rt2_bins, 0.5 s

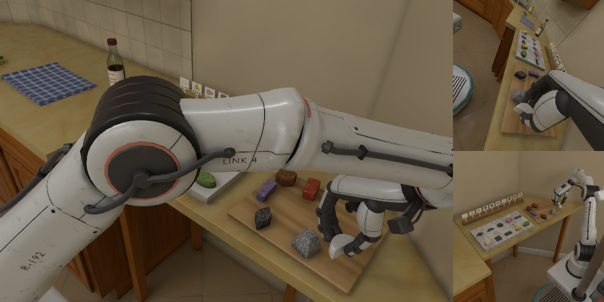R 551 -333 90, -1 0 -100, 39 92 0, 22, tips 21 44 176, 34 87 177, 9 87 178, -14 61 80, -31 59 72. Base. Camera 56 -392 604, 67 46 -58, 59 -81 4

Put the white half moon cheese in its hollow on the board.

0 137 164 138 129 129 109 242 128 128 128 128 128 128 128 128 128 128 128 128 128 128 128 128 128 128
